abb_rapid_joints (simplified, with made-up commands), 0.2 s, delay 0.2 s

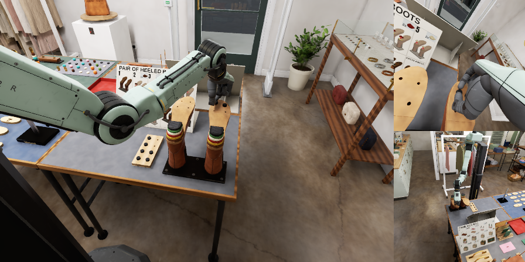R joints -67 35 70 9 -72 -16, 309 671 240, 0 -5 -100, 12 99 -5, 4, tips 22 38 129, 25 69 131, 8 54 76, -13 52 67. Torso joints 800. Base. Camera 500 -42 714, -27 71 -65, 93 36 1
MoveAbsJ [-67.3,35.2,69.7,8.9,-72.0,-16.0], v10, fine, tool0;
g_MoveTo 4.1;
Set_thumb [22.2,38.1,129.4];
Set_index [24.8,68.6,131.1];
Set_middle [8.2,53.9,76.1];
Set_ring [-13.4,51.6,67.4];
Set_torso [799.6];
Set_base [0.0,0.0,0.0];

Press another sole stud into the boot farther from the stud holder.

MoveAbsJ [-67.3,35.2,69.1,9.0,-71.3,-16.1], v20, fine, tool0;
g_MoveTo 0.0;
Set_thumb [23.1,46.7,125.8];
Set_index [26.4,60.7,126.8];
Set_middle [8.3,53.1,76.8];
Set_ring [-13.3,50.7,67.9];
Set_base [-0.1,0.0,0.0];
